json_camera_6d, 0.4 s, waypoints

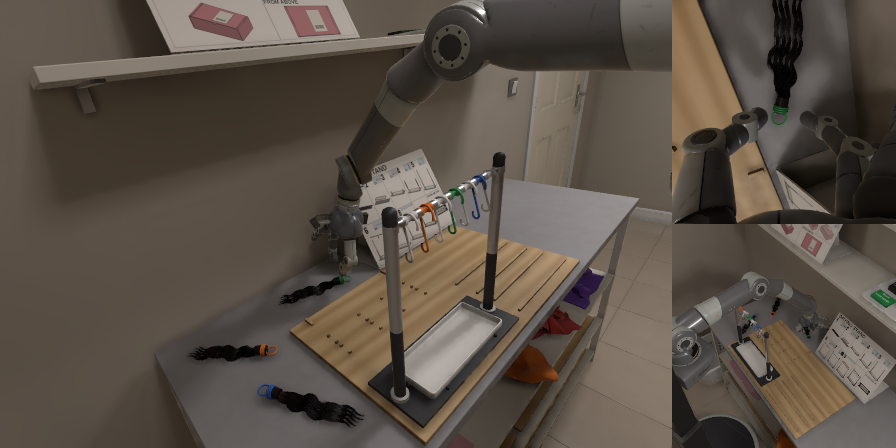R 8 108 994, -13 88 47, -39 -48 79, 40, tips 0 -32 176, 30 124 157, 0 30 178, -30 122 159. Base. Camera 588, -12 -90 -42
{"arm": {"position": [0.008, 0.108, 0.994], "rotation": [-0.910, 0.082, -0.406, -0.393, -0.477, 0.786], "gripper": 0.040, "thumb": [0.000, -0.032, 0.176], "index": [0.030, 0.124, 0.157], "middle": [0.000, 0.030, 0.178], "ring": [-0.030, 0.122, 0.159]}, "base": [0.000, 0.000, 0.000]}

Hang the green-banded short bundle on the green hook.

{"arm": {"position": [0.006, 0.107, 0.996], "rotation": [-0.946, 0.044, -0.322, -0.303, -0.474, 0.827], "gripper": 0.040, "thumb": [0.000, -0.033, 0.176], "index": [0.030, 0.125, 0.157], "middle": [0.000, 0.030, 0.178], "ring": [-0.030, 0.125, 0.156]}, "base": [0.000, 0.000, 0.001]}
